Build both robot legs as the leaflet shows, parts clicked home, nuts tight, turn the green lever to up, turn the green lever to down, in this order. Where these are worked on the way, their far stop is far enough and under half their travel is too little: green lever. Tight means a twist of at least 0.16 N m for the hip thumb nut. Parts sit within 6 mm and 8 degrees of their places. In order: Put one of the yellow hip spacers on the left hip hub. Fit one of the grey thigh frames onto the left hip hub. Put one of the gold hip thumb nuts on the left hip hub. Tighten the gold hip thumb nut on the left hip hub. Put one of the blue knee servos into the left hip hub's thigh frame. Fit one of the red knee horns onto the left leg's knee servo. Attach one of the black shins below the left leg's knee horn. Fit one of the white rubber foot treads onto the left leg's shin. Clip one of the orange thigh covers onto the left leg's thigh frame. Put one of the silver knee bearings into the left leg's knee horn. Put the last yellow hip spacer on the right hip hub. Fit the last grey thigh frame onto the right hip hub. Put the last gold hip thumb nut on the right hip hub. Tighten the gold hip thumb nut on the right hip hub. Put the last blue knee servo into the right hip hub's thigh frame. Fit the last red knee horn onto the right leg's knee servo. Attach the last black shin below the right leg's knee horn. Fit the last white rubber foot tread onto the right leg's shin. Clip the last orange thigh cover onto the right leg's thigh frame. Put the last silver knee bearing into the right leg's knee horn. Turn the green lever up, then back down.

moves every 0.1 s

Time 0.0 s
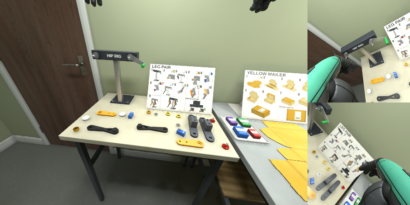C529 R568479335500600500484500599096t515488623i521606624m504606625r487607622l472604602e602497269 L460478347500600500516500401096t515512623i521394624m504394625r487393622l472396602e444487265

hold
B501502499
B503508497
L499500500 B507517495
R496499500 B510525492
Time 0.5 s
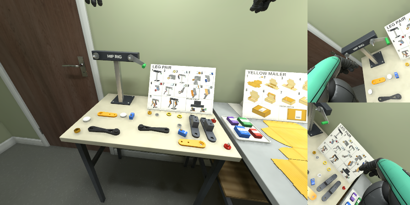C529 R568480335500600500484500599096t515488623i521606624m504606625r487607622l472604602e602497269 L460478347500600500516500401096t515512623i521394624m504394625r487393622l472396602e444487264

B513533489
B516540486
B519546484
B521552483
B523556481
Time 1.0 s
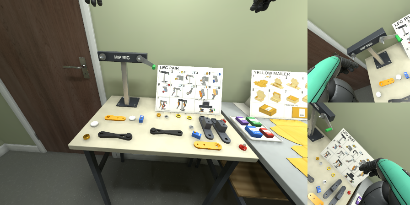C529 R568479335500600500484500599096t515488623i521606624m504606625r487607622l472604602e604497269 L460478347500600500516500401096t515512623i521394624m504394625r487393622l472396602e447487264

B525560479
B526563479
B527564479
B527564478
B526563478
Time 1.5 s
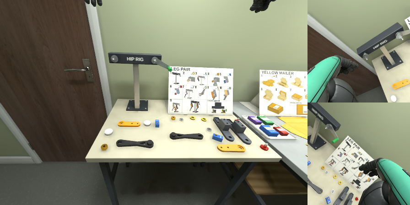C529 R568479335500600500484500599096t515488623i521606624m504606625r487607622l472604602e605497269 L460478347500600500516500401096t515512623i521394624m504394625r487393622l472396602e448487263

B525561479
B524558481
B523555482
B520549483
B517543485
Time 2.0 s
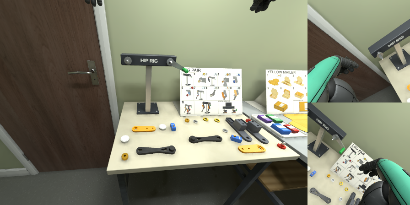C529 R568479335501600500484500599096t515488623i521606624m504606625r487607622l472604602e605497268 L460479348501600500516499401096t515512623i521394624m504394625r487393622l472396602e447487263

B515536488
B512529491
B508520493
B505512496
hold
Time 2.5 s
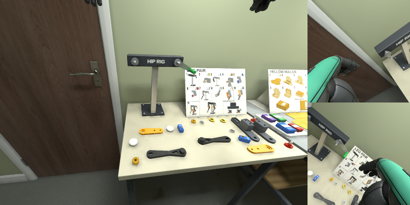C529 R568479335500600500484500599096t515488623i521606624m504606625r487607622l472604602e603497269 L460478347501600500516500401096t515512623i521394624m504394625r487393622l472396602e445487264

hold
hold
hold
hold
hold
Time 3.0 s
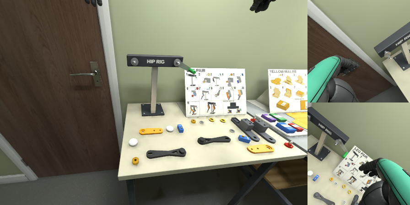C529 R568479335500600500484500599096t515488623i521606624m504606625r487607622l472604602e602497269 L460478347500600500516500401096t515512623i521394624m504394625r487393622l472396602e444487265

hold
hold
R500502506500501500500 L501497492500501500500
R500505513500503500500 L500496484500502500500
R502513517500506500500 L496502478500507500500
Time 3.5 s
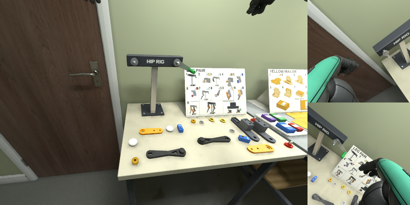C529 R568481339500600500487500599096t515488623i521606624m504606625r487607622l472604602e601497270 L460478343500600500513500401096t515512623i521394624m504394625r487393622l472396602e439486263

R504521517500508500500 L494510473500512500500
R506526517500509500500 L492516470500514499500
R510535516500511500500 L490526468499517499500e442517483
R514545515500514500500 L487539466499519500500e440525481
R516551511501515500500 L485547468499520500500e442534481
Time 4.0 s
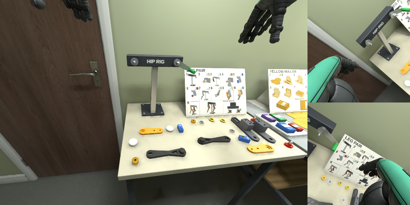C529 R574501348500600500509500600096t515488623i521606624m504606625r487607622l472604602e608505270 L455492326499600501483501401096t515512623i521394624m504394625r487393622l472396602e408493254

R516552507501515500500 L484550471499519499500e450537481
R516552501500514500500 L484551475499518499500e457538480
R516551497500514500500 L484553477499517500500e463538478
R514544491500512500500 L485554480499515500500e469535476
R511535487500510500500 L484555483499513500500
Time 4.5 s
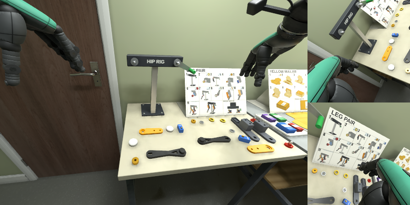C529 R582527346500600501533499594096t515488623i521606624m504606625r487607622l472604602e619520264 L447521314499600501454500411096t515512623i521394624m504394625r487393622l472396602e385513243

R506523487499506500500 L484555487499510499500
R503513490499502500500 L485557491499507499500
R501505494 L485557495
L486556500
L489550506500500500500
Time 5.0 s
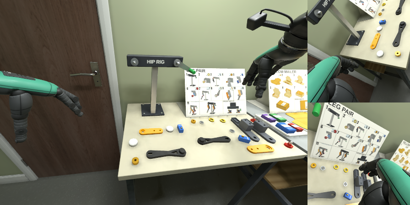C529 R583533343500600500537500593096t515488623i521606624m504606625r487607622l472604602e622524261 L439552311500600500446500416096t515512623i521394624m504394625r487393622l472396602e376530230

L492541510
L495528510e498504499
L498516508
L499506504
hold
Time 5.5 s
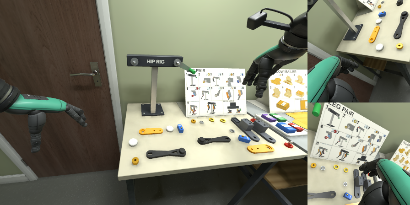C529 R583532343500600500537500593096t515488623i521606624m504606625r487607622l472604602e622524261 L437563315500600500446500416096t515512623i521394624m504394625r487393622l472396602e375533229

L500499500
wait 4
L500499500
hold
hold
hold
Ri499500500m500495500r500499500
Ri497500500m500471496r500482501l500495503
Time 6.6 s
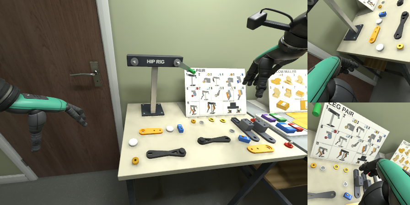C529 R583532343500600500537500593096t515488623i521606624m504603625r487605622l472604602e622524261 L437563315500600500446500416096t515512623i521394624m504394625r487393622l472396602e375533229

Ri495500500m501447477r501452490l503467506
Rm502448460r502438461l507440489
Ri497500500m502469456r502457449l507443460
Rm501490472r501483462l502471455
Rm500499489r501498481l500496471
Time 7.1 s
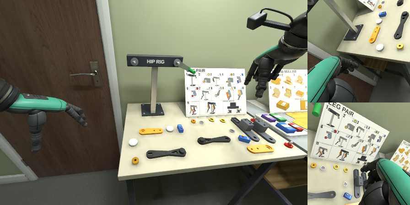C529 R583532343500600500537500593072t515488623i515605624m506544576r490540572l478538566e622524261 L437563315500600500446500416096t515512623i521394624m504394625r487393622l472396602e375533229

Rm500500497l500502489
Rr500500495l501500496
R499500500500500501500
R495502501500500503500
R490505503501501507500
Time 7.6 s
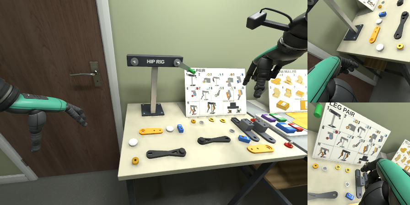C529 R581533343496600500537501593072t515488623i515605624m506544575r490540566l479539560e622524261 L437563315500600500446500416096t515512623i521394624m504394625r487393622l472396602e375533229

R485507505501501511500
R479509506501501516500
R474510507501502520500
R469511506500504524500
R464510506498506529500
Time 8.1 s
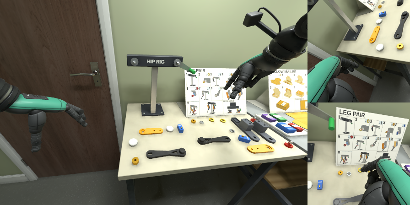C529 R566538346461592502539515591072t515488623i515605624m506544575r490540566l479539560e622527261 L437563315500600500446500416096t515512623i521394624m504394625r487393622l472396602e375533229

R461507506496507534500
R460502505494510539500
R461498504490513543500
R463493505486515546500
R468487507483517550500
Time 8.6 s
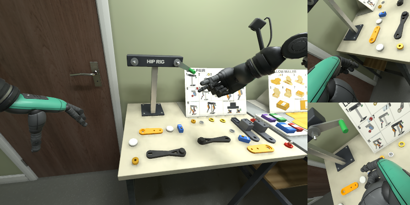C529 R543536350408540505530559575072t515488623i515605624m506544575r490540566l479539560e623531261 L437563315500600500446500416096t515512623i521394624m504394625r487393622l472396602e375533229

R476482510478519553500
R487480515473521555500
R499479520469523557500
R511479525466524560500
R523479529464524562500
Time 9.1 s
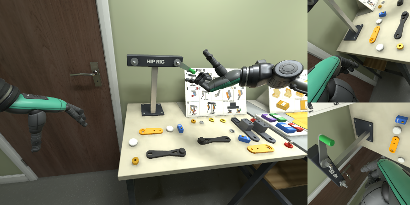C529 R541521362425455549465589528072t515488623i515605624m506544575r490540566l479539560e625536258 L437563315500600500446500416096t515512623i521394624m504394625r487393622l472396602e375533229

R535483533462524564500
R546492535461523566500
R553505533462523567500
R558520530463524567500
R559530525465525568500
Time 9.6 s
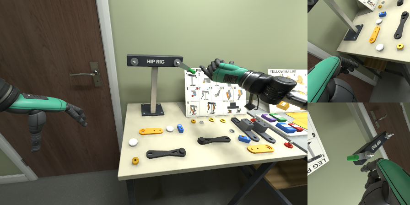C529 R572525381517476596402509520072t515488623i515605624m506544575r490540566l479539560e626540256 L437563315500600500446500416096t515512623i521394624m504394625r487393622l472396602e375533229

R553529521470526567500
R543524517476527564500
R534527513479527561500
R527531507480527558500
R520535501481528554500
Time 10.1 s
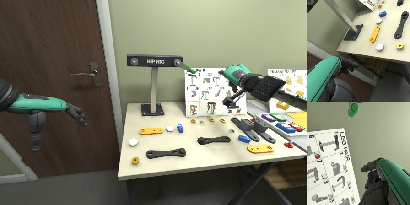C529 R593545387541558570463440571072t515488623i515605624m506544575r490540566l479539560e624542261 L437563315500600500446500416096t515512623i521394624m504394625r487393622l472396602e376533229

R515535496483529547500
R512531493484529538500e492500516
R511526490485528530500
R509521489486526524500
R505519487487525520500
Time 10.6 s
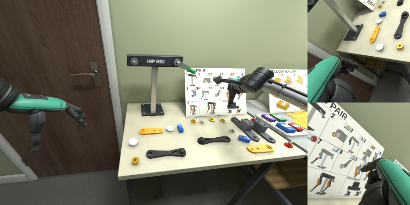C529 R598561381520593532538463584072t515488623i515605624m506544575r490540566l479539560e620543269 L437563315500600500446500416096t515512623i521394624m504394625r487393622l472396602e376533229

R502516485487523516500
R500513485488520513500
R499510485489518511500e493496510
R498508485490516509500
R497505487491514507500
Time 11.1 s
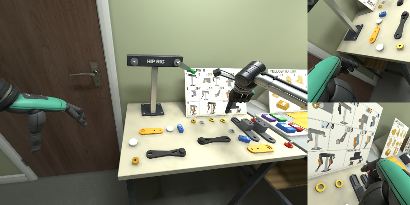C529 R597568372505600508571490570072t515488623i515605624m506544575r490540566l479539560e616542275 L437563315500600500446500416096t515512623i521394624m504394625r487393622l472396602e376533229

R496504489493511506500
R497503491495508504500
R498502494496505503500
R499500496497503502500
hold
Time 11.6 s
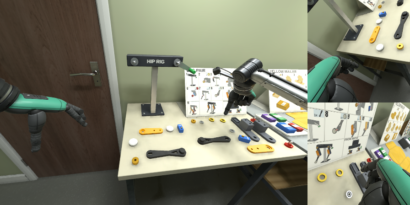C529 R596569368500600500579500561072t515488623i515605624m506544575r490540566l479539560e614542278 L437563315500600500446500416096t515512623i521394624m504394625r487393622l472396602e375533229

hold
hold
R499502506t500505501i500491501
R498506512t500510501i500485501
R497516522t500511501i500485497
R496525530t500511499i500487489
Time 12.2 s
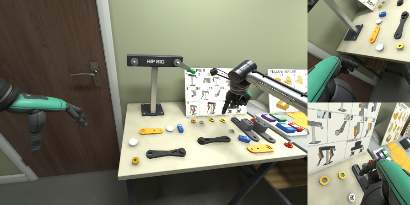C529 R595573373500600500579501561055t515497624i515590624m506544575r490540566l479539560e610543282 L437563315500600500446500416096t515512623i521394624m504394625r487393622l472396602e376533229

R495532534t500511494i501487483
R496535533t500512487i501490487
R497533527501500499500t500511484i500497493e479507517
R497529520t500507489i500498498e484506512
R498521511t500507498i501493498m500500498l500500499e490506507
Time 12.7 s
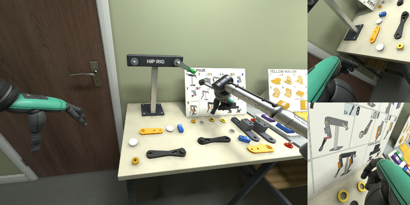C529 R593590389500600499579501561031t516515609i516577607m506544575r490540566l479539560e599547291 L437563315500600500446500416096t515512623i521394624m504394625r487393622l472396602e376533229

R499514505t500501498i500499500m500500499
R500506502t500503499i500498500
Rt501511496i501492498m500499498r500501498l501501498
Rt501501499i500502501m500500501r500500501l501500500
Rm500500501r500500501
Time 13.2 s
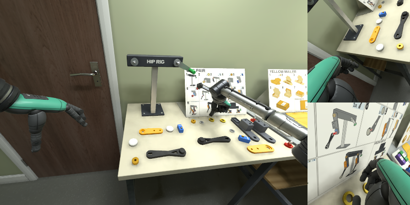C529 R593594390500600500579500561018t516524606i517569606m506543573r490540565l479539558e597549292 L437563315500600500446500416096t515512623i521394624m504394625r487393622l472396602e376533229

R500501499t500495500
R497507494
R493514489
R495518492
R499517497
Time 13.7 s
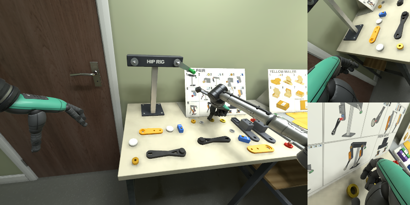C529 R591599387500600500579500561026t516519606i516576608m506544574r490540566l479539559e600552290 L437563315500600500446500416096t515512623i521394624m504394625r487393622l472396602e375533229

R499511500
hold
hold
hold
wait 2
R501501500
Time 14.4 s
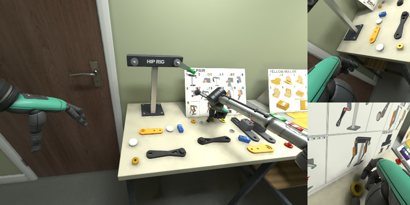C529 R591602387500600500579500561026t516519606i516576608m506544574r490540566l479539559e599553290 L437563315500600500446500416096t515512623i521394624m504394625r487393622l472396602e375533229

R500504499
R500505499
R500505500
R500505500
R500505500
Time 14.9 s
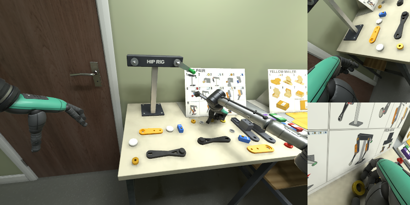C529 R591604387500600501579500561026t516519606i517576607m506544574r490540566l479539559e599554290 L437563315500600500446500416096t515512623i521394624m504394625r487393622l472396602e376533229

R500499500
hold
hold
hold
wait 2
Rt500504500i500495500
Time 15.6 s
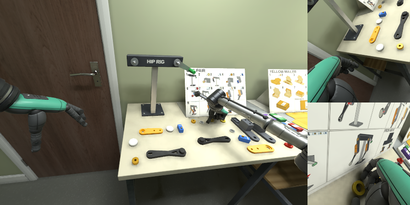C529 R591604387500600500579500561026t516519606i516576608m506544574r490540566l479539559e599553290 L437563315500600500446500416096t515512623i521394624m504394625r487393622l472396602e375533229

hold
Ri500495500
Ri501495500
Rt501501500i501495500
Rt501502500i501495500
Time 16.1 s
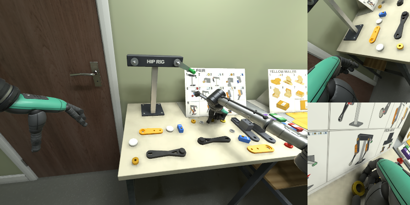C529 R591604387500600500579500561017t517523606i518567608m506544574r490540566l479539559e599553290 L437563315500600500446500416096t515512623i521394624m504394625r487393622l472396602e376533229

Rt500504500i500495500
Rt500504500i500495500
Rt500501500i500498499
R500501500t500505498i501494497m500500497r500501498l500501498
Rt501510496i502490494r500500497l500500497
Rm500500497r500500497l501500497
Rt501511496i502487495m500500497r500500497l501500498
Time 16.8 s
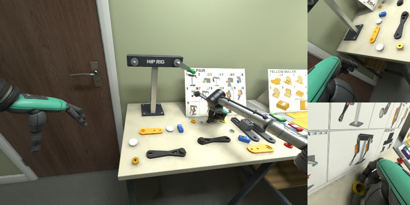C529 R591604387500600500579500561014t517526607i517565608m506544571r490540563l479539556e599554290 L437563315500600500446500416096t515512623i521394624m504394625r487393622l472396602e376533229

R500501500m500500497r500500497l501501498
Rm500500497l500500498
Rm500500497r500500497l500500498
hold
Rm500500497r500501497l500501498
hold
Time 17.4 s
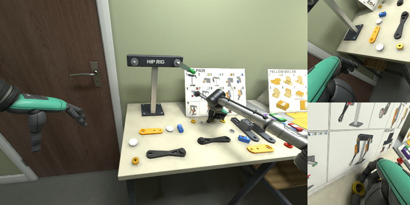C529 R591604387500600500579500561014t517526607i517565609m506544565r490540558l479540553e599554290 L437563315500600500446500416096t515512623i521394624m504394625r487393622l472396602e376533229

Rm500500497l500501498
Rm500501498r500501499
R498497499501500500500
R493492497503499500500
R483482494509496501500t500511495i502487493r500501499l500501500
